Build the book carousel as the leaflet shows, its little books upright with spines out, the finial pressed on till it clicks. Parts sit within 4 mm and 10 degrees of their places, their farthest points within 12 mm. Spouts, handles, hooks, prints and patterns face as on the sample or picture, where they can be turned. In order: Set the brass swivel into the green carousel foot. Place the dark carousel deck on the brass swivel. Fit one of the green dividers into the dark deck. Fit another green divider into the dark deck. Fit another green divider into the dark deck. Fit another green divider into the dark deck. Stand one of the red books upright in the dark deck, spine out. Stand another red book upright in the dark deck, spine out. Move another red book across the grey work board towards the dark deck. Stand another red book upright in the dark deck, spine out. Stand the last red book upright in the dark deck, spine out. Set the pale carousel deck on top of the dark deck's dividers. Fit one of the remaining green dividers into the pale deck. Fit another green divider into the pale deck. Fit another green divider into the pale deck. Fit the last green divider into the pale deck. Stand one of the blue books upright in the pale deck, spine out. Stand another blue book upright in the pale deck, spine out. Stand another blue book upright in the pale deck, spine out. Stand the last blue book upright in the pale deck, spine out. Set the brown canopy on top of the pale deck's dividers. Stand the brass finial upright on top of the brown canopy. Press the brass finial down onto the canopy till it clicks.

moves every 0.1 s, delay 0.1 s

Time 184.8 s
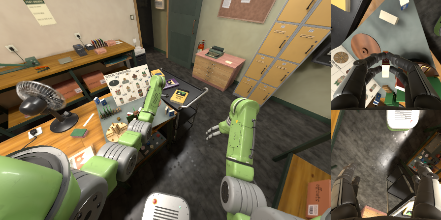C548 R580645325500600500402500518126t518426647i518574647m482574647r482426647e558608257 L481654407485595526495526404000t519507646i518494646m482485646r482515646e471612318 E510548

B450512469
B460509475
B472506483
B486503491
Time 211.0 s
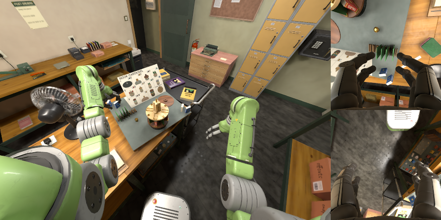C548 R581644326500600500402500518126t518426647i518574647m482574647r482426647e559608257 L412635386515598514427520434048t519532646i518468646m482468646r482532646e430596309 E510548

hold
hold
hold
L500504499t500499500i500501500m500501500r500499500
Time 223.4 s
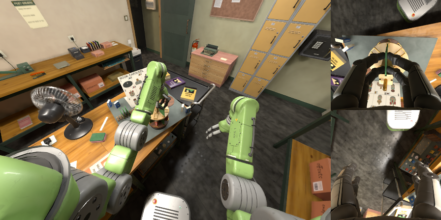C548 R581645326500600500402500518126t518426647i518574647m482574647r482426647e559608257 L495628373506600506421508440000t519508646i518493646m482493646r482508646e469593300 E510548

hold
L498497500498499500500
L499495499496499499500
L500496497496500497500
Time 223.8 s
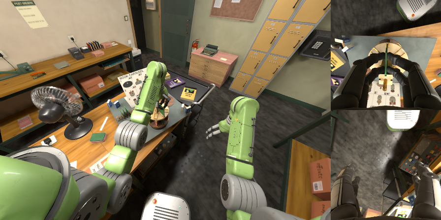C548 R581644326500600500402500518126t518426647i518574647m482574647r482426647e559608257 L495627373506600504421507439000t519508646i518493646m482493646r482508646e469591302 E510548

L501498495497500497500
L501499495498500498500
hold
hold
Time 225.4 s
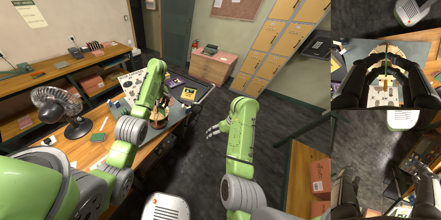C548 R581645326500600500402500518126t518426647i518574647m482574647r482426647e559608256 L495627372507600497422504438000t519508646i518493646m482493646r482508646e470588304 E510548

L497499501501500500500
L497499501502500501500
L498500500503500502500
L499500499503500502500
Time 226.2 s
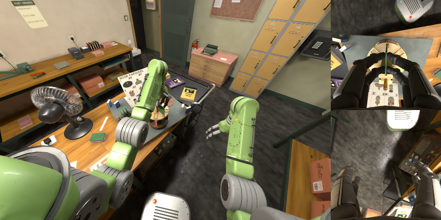C548 R581644326500600500402500518126t518426647i518574647m482574647r482426647e559608257 L495627374503600502422504438000t519508646i518493646m482493646r482508646e470590302 E510548

L499501499501500501500
L498503500
L498504500
L498505500
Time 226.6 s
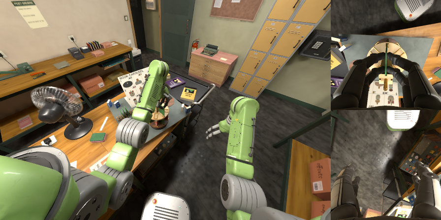C548 R581645326500600500402500518126t518426647i518574647m482574647r482426647e558608257 L495628374502600503422504438000t519508646i518493646m482493646r482508646e470591302 E510548

L498507500
L498508500
L498500501500500500500
L497498501
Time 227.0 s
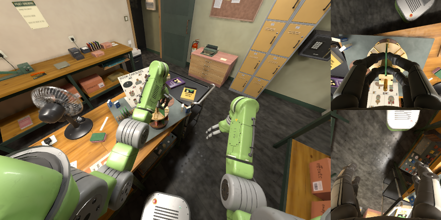C548 R581645326500600500402500518126t518426647i518574647m482574647r482426647e558608258 L495628374502600504422504438000t519508646i518493646m482493646r482508646e471592303 E510548

hold
hold
hold
hold
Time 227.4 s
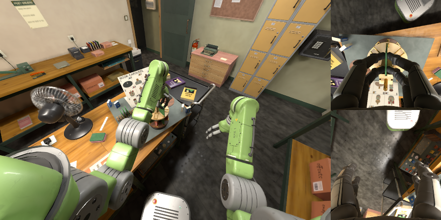C548 R581645326500600500402500518126t518426647i518574647m482574647r482426647e559608256 L495628373503600503422504438000t519508646i518493646m482493646r482508646e471591302 E510548

hold
L498499500500500500500
L498497500498500499500
L499496498497500498500
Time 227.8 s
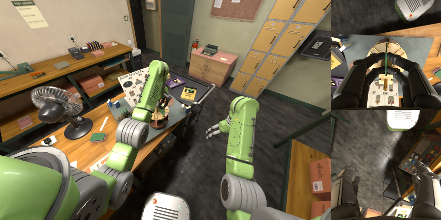C548 R581644326500600500402500518126t518426647i518574647m482574647r482426647e559608257 L495628374503600503422504438000t519508646i518493646m482493646r482508646e470591302 E510548

L500497496497500497500
L501498495497500497500
L501499496498500498500
Lm500514493r500484492
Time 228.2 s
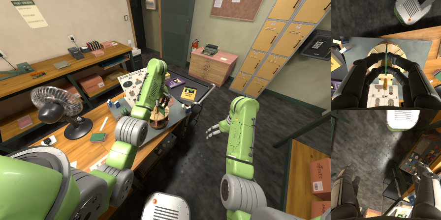C548 R581644326500600500402500518126t518426647i518574647m482574647r482426647e559608256 L495627372507600498422504438000t519508646i518493646m482493646r482508646e470589303 E510548

hold
hold
hold
hold
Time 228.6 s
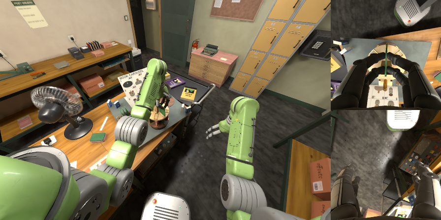C548 R581645326500600500402500518126t518426647i518574647m482574647r482426647e559608256 L496627372507600498422504438000t519508646i518493646m482493646r482508646e470589303 E510548

hold
hold
L500500498
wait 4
L500499498499499500500
hold
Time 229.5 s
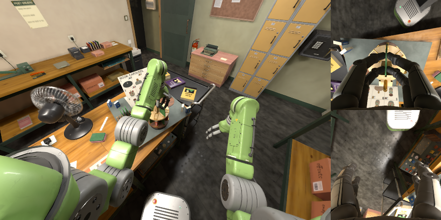C548 R581645326500600500402500518126t518426647i518574647m482574647r482426647e559608256 L496627372507600498422504438000t519508646i518493646m482493646r482508646e470589303 E510548

hold
L498499500
L497499501
L497499501
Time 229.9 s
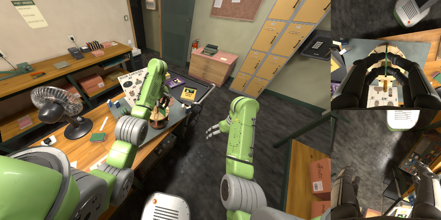C548 R581644326500600500402500518126t518426647i518574647m482574647r482426647e559608256 L496627372507600497422503437000t519508646i518493646m482493646r482508646e470589304 E510548

L497499502
L497499501501500501500
L498499500502500502500
L500499499503500502500
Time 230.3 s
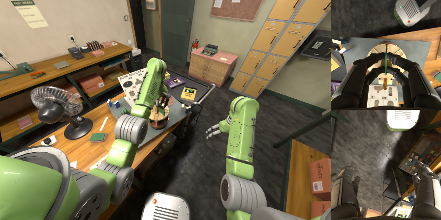C548 R581645326500600500402500518126t518426647i518574647m482574647r482426647e559608256 L495627373506600497422503437000t519508646i518493646m482493646r482508646e470589304 E510548

L500499498503500502500
L500500498502500502500
L500500498502500502500
L499500499502500502500
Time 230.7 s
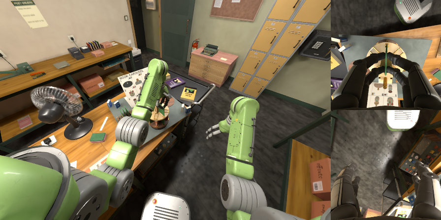C548 R581644326500600500402500518126t518426647i518574647m482574647r482426647e559608256 L495627373503600501422503437000t519508646i518493646m482493646r482508646e471590303 E510548

L499500499502500501500
L499501499
L499503498
L499504499
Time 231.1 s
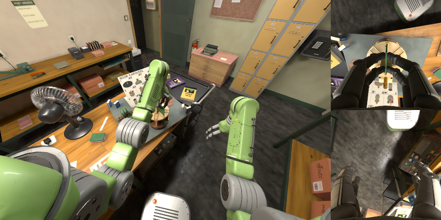C548 R581645326500600500402500518126t518426647i518574647m482574647r482426647e559608256 L495628373502600503422503437000t519508646i518493646m482493646r482508646e471591302 E510548

L500504499
L500503499
L499504498
L499503498e499498501
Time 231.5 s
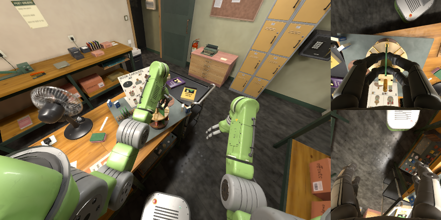C548 R581644326500600500402500518126t518426647i518574647m482574647r482426647e559608256 L495630373502600503422503437000t519508646i518493646m482493646r482508646e471593302 E510548

hold
L499501499499500500500
hold
hold
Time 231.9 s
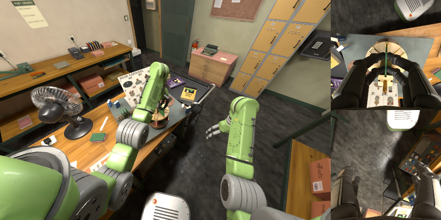C548 R581644326500600500402500518126t518426647i518574647m482574647r482426647e559608257 L495630374502600502422503437000t519508646i518493646m482493646r482507646e471591302 E510548

Lt500495498i500508497m500507497r500492497
Lt500501500i500501500m500501500r500499500
Li500499500m500499500r500501500
Lt500502500i500499500m500499500r500502500
Lt500502500i500498500m500498500r500502500
Lt500503500i500497500m500497500r500503500
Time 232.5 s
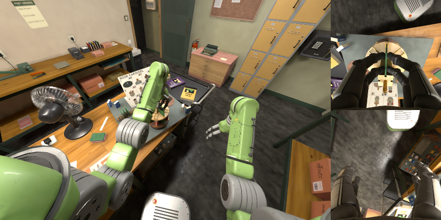C548 R581645326500600500402500518126t518426647i518574647m482574647r482426647e559608257 L495630374502600502422503437003t519510646i518491646m482491646r482510646e471591302 E510548

Lm500497500r500503500
Li500496500m500497500
Lt500501500m500497500r500502500
Lt500501500
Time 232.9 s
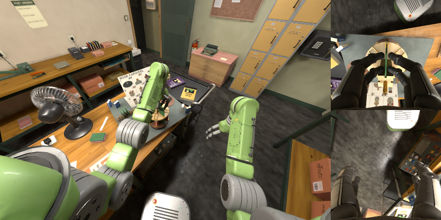C548 R581644326500600500402500518126t518426647i518574647m482574647r482426647e559608256 L495631373502600502422503437008t519512646i518488646m482488646r482513646e471592302 E510548

Lt500501500r500501500
Li500499500
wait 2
L500490498
L499481498501501500500
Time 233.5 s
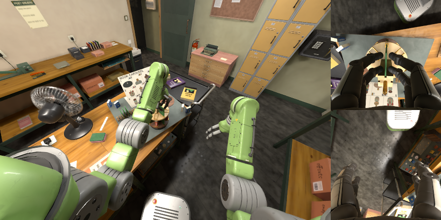C548 R581645326500600500402500518126t518426647i518574647m482574647r482426647e559608256 L495630373502600502422503437011t519513646i518486646m482486646r482514646e471591302 E510548

L496474500501507500500
L492472501501513500500
L483471505502520501500
L473474509504526502500e490485505
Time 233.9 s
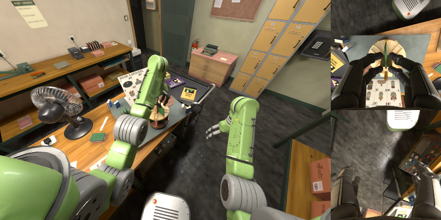C548 R581645326500600500402500518126t518426647i518574647m482574647r482426647e559608256 L492619374502600504414504448011t519513646i518486646m482486646r482514646e469582302 E510548

L464481512507531503500e486497503
L459488512509534504500e484506500
L458496511509535506500e484512497
L458502510509535508500
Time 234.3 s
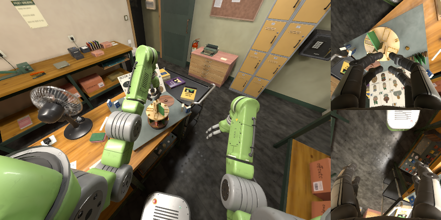C548 R581644326500600500402500518126t518426647i518574647m482574647r482426647e559607256 L477612380501599513400502492012t519513646i518486646m482486646r482514646e463583302 E510548

L460509508508535510500
Re500499502 L462513506507535511500e487520493
L464516506505535512500e488519494
Re500499501 L465518506504535513500e488520497
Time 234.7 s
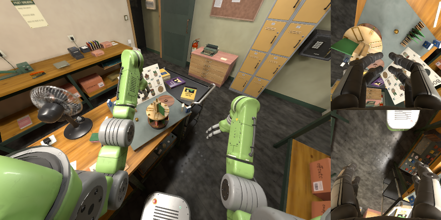C548 R581644326500600500402500518126t518426647i518574647m482574647r482426647e559607257 L460616384497597525410487542012t519514646i518486646m482486646r482514646e457590299 E510548

L466518505503535512500
L466519505502535512500
L466518506502535512500
L465518506502535512500
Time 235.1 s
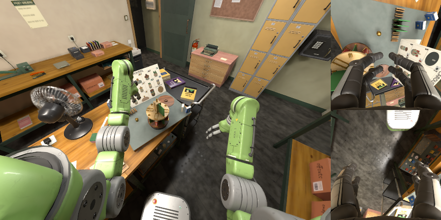C548 R581644326500600500402500518126t518426647i518574647m482574647r482426647e559607256 L446625387495595530447472580012t519514646i518486646m482486646r482514646e451596297 E510548

L464517506501535511500
L464518507500536510500
L464517508498536508500
L463520509495536507500
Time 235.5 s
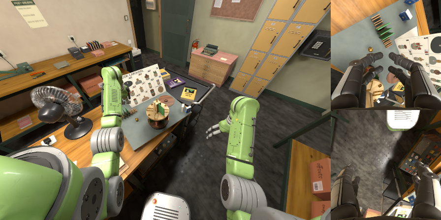C548 R581644326500600500402500518126t518426647i518574647m482574647r482426647e559607257 L431633391497594533498467594012t519514646i518486646m482486646r482514646e444597299 E510548

L463522510494536505500
L465526509493536502500e474493528
Re500500502 L470532508494535500500e473501530
Re500498501 L475536507495533499500e476504529
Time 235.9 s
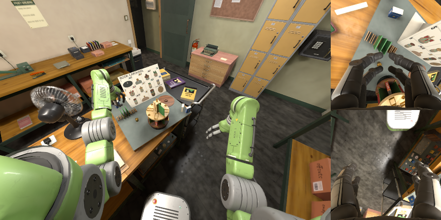C548 R581644326500600500402500518126t518426647i518574647m482574647r482426647e559607257 L417641395506597524543476587012t519514646i518486646m482486646r482514646e436593307 E510548

L484534503497528499500e482503522
L492528500499521499500e489504514
Re501501502 L499520499500513500500e495508508
L501511499500506500500e498507505
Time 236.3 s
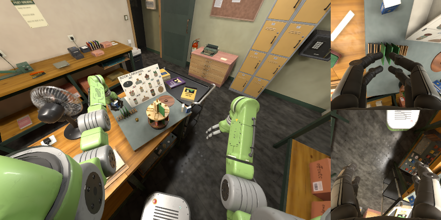C548 R581644326500600500402500518126t518426647i518574647m482574647r482426647e559607256 L410657397516598513576479562012t519514646i518486646m482486646r482514646e428595316 E510548

L502507498500502500500
L501506498
hold
hold
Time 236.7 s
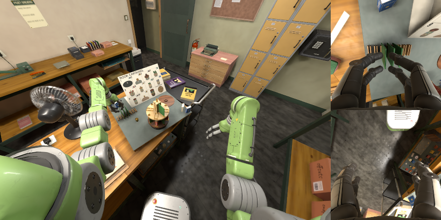C548 R581644326500600500402500518126t518426647i518574647m482574647r482426647e559607256 L410661397517598512578479559012t519514646i518486646m482486646r482514646e428597317 E510548

hold
hold
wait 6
L502498498
hold
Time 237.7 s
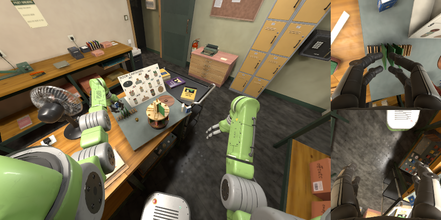C548 R581644326500600500402500518126t518426647i518574647m482574647r482426647e559607256 L410660397517598512578479559012t519514646i518486646m482486646r482514646e428597317 E510548

hold
hold
L501502498
L502505498501500501500
L502508498
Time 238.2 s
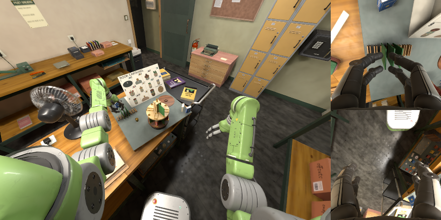C548 R581644326500600500402500518126t518426647i518574647m482574647r482426647e559607256 L410662397516598513578479559012t519514646i518486646m482486646r482514646e428598316 E510548

L502508498
L502507499
L501505499
L501503498
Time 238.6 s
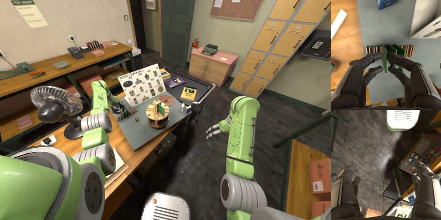C548 R581644326500600500402500518126t518426647i518574647m482574647r482426647e559607256 L411665397516598513578479559012t519514646i518486646m482486646r482514646e428599316 E510548

hold
hold
hold
L501499498t500496500i500505500m500504500r500496500
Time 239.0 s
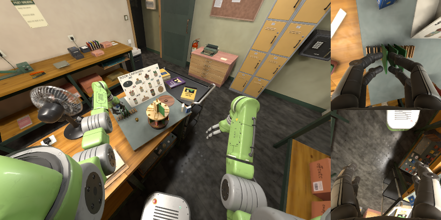C548 R581644326500600500402500518126t518426647i518574647m482574647r482426647e559607256 L411666397516598513578479559012t519514646i518486646m482486646r482514646e428600316 E510548

L500500498
Lr500496500
Lt500496500i500505500m500504500r500496500
L501499498t500496500i500505500m500504500r500496500
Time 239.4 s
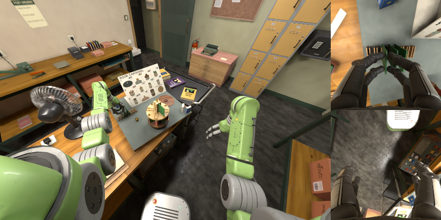C548 R581644326500600500402500518126t518426647i518574647m482574647r482426647e559607256 L410666397516598513578479559003t519510646i518490647m482490646r482510646e428600316 E510548

Lt500501500i500501500m500504500r500495500
Lt500498499i500504498m500503499r500497499
L501498499t500493497i500510495m500509496r500491495
L501492499t500489495i500516492m500514493r500485492
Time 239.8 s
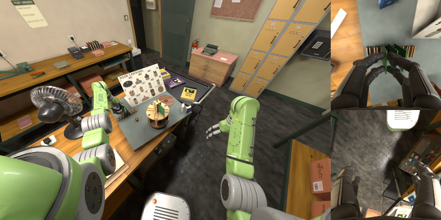C548 R581644326500600500402500518126t518426647i518574647m482574647r482426647e559607256 L410666397516598513578479559001t519509646i518492647m482491647r482508647e428600316 E510548

L501484499t500489495i500516492m500515492r500484492
L501478498
L502474497
L505467494500500501500
